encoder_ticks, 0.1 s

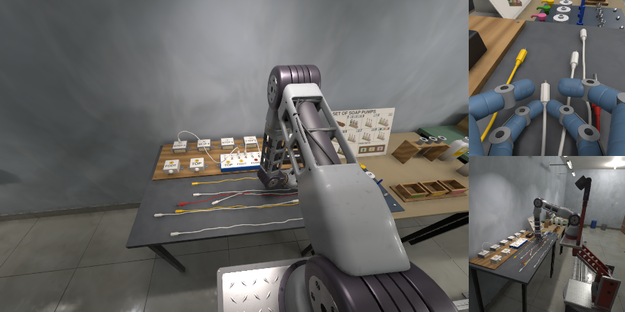R joints 1 66 119 -107 61 -85, 683 -217 28, 21 -84 -50, -97 -24 1, 22, tips 18 -19 131, 18 19 130, -18 6 149, -18 -12 148. Torso joints 517. Base. Head -6 45. Camera 231 182 692, 71 -7 -70, -10 -100 0
2057,2802,3400,827,2748,1084,22,18,-19,131,18,19,130,-18,6,149,-18,-12,148,517,0,0,2048,1983,2557

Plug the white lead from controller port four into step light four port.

2057,2803,3399,826,2747,1084,22,18,-19,131,18,20,131,-18,6,145,-18,4,142,517,0,0,2048,1982,2556
